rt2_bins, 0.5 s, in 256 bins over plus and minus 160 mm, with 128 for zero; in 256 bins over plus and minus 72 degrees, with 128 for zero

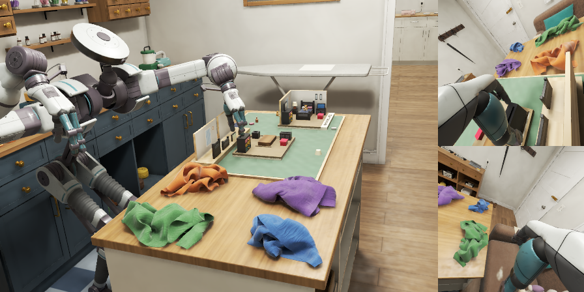R 523 -605 300, 1 1 -100, 93 -36 1, 119, tips 21 -14 152, 30 130 154, 6 130 155. L 712 129 117, 9 2 -100, -76 65 -6, 46, tips 22 -11 153, 21 -101 154, 8 -55 93. Base. Camera 1431 -1428 670, -43 83 -34, 90 44 -7

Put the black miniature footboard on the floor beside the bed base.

0 128 128 128 128 128 128 0 128 128 128 128 128 128 128 128 128 116 128 127 132 123 62 213 128 117 128 129 141 128 128 128 128 128 128 128
